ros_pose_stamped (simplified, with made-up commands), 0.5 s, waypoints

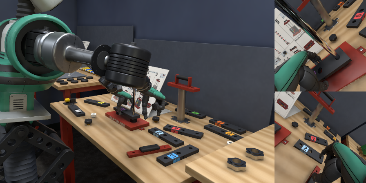R 462 -224 140, 0 -1 -100, 100 -1 0, 34, tips 15 13 124, 15 81 126, 6 43 74, -10 40 66, -21 39 60. L 516 68 54, 3 5 -100, -100 2 -3, 55, tips 15 -14 124, 24 -84 126, 6 -83 126, -10 -42 56, -22 -41 51. Base. Camera -137 -938 483, 57 78 -25, 81 -58 2
right_pose: {position: {x: 0.4618, y: -0.2241, z: 0.1395}, orientation: {x: 0.709, y: 0.705, z: -0.006, w: 0.004}}
right_gripper: {position: 0.0342}
right_thumb: {thumb_x: 0.0148, thumb_y: 0.0129, thumb_z: 0.1243}
right_index: {index_x: 0.0146, index_y: 0.0809, index_z: 0.1256}
right_middle: {middle_x: 0.0060, middle_y: 0.0433, middle_z: 0.0741}
right_ring: {ring_x: -0.0101, ring_y: 0.0403, ring_z: 0.0659}
right_little: {little_x: -0.0212, little_y: 0.0387, little_z: 0.0599}
left_pose: {position: {x: 0.5159, y: 0.0684, z: 0.0541}, orientation: {x: -0.701, y: 0.713, z: 0.005, w: 0.029}}
left_gripper: {position: 0.0548}
left_thumb: {thumb_x: 0.0154, thumb_y: -0.0138, thumb_z: 0.1240}
left_index: {index_x: 0.0239, index_y: -0.0838, index_z: 0.1255}
left_middle: {middle_x: 0.0062, middle_y: -0.0833, middle_z: 0.1258}
left_ring: {ring_x: -0.0101, ring_y: -0.0418, ring_z: 0.0564}
left_little: {little_x: -0.0222, little_y: -0.0410, little_z: 0.0515}
base: {forward: 0.0000, left: 0.0000, turn_left: 0.000}

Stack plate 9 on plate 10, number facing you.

right_pose: {position: {x: 0.4623, y: -0.2238, z: 0.1399}, orientation: {x: 0.709, y: 0.705, z: -0.006, w: 0.004}}
right_gripper: {position: 0.0346}
right_thumb: {thumb_x: 0.0147, thumb_y: 0.0130, thumb_z: 0.1243}
right_index: {index_x: 0.0146, index_y: 0.0814, index_z: 0.1253}
right_middle: {middle_x: 0.0060, middle_y: 0.0433, middle_z: 0.0742}
right_ring: {ring_x: -0.0101, ring_y: 0.0404, ring_z: 0.0659}
right_little: {little_x: -0.0209, little_y: 0.0386, little_z: 0.0600}
left_pose: {position: {x: 0.5152, y: 0.0684, z: 0.0541}, orientation: {x: -0.704, y: 0.709, z: 0.007, w: 0.026}}
left_gripper: {position: 0.0644}
left_thumb: {thumb_x: 0.0155, thumb_y: -0.0065, thumb_z: 0.1240}
left_index: {index_x: 0.0240, index_y: -0.0863, index_z: 0.1249}
left_middle: {middle_x: 0.0061, middle_y: -0.0873, middle_z: 0.1253}
left_ring: {ring_x: -0.0100, ring_y: -0.0401, ring_z: 0.0647}
left_little: {little_x: -0.0217, little_y: -0.0396, little_z: 0.0580}
base: {forward: -0.0002, left: -0.0002, turn_left: 0.000}
